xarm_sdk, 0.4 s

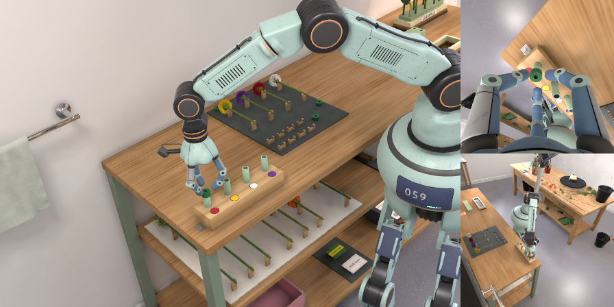R 362 -490 113, 4 4 -100, -100 0 -4, 31, tips 0 -24 145, 19 12 146, -21 13 146. Base. Camera 1223 197 1001, -67 -46 -59, -51 86 -10
arm.set_servo_cartesian([362.4, -489.7, 113.4, -177.9, 2.4, -89.9])
arm.set_gripper_position(188)
arm.move_thumb(0.0, -23.8, 145.5)
arm.move_index(19.3, 11.9, 145.6)
arm.move_middle(-21.2, 12.7, 146.0)
base.move(0.0, 0.0, 0.0)

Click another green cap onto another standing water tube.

arm.set_servo_cartesian([276.7, -477.6, 136.9, -178.1, 2.0, -90.9])
arm.set_gripper_position(224)
arm.move_thumb(0.0, -27.0, 145.9)
arm.move_index(23.3, 13.8, 146.4)
arm.move_middle(-23.2, 13.6, 146.2)
base.move(0.0, 0.2, 0.0)
